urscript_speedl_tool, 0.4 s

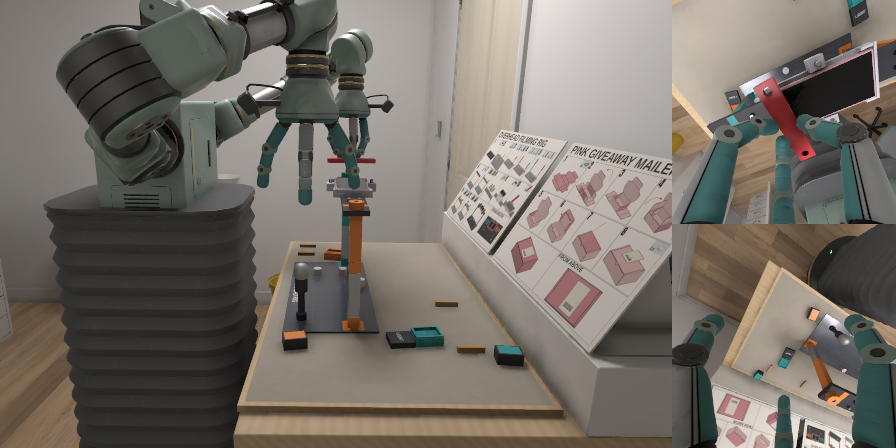R -40 120 685, 0 100 0, -2 0 100, 142, tips 0 -80 147, 70 40 147, -70 40 147. L 33 127 1117, -1 100 -7, 13 -7 -99, 20, tips 0 25 146, 13 -8 145, -11 -8 146. Base. Camera 455, 0 25 97, 100 -1 0

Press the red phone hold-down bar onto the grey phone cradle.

speedl(in_tool([0.000, -0.001, 0.000, 0.00, 0.00, 0.00]), a=5) # right
rq_move(0) # right
set_thumb([0.000, 0.000, 0.000]) # right
set_index([0.000, 0.000, 0.000]) # right
set_middle([0.000, 0.000, 0.000]) # right
speedl(in_tool([-0.010, 0.092, 0.041, -0.02, -0.01, 0.09]), a=5) # left
rq_move(246) # left
set_thumb([0.000, 0.000, 0.000]) # left
set_index([0.004, 0.000, 0.001]) # left
set_middle([0.000, 0.000, 0.000]) # left
set_base([0.000, 0.000, 0.000])
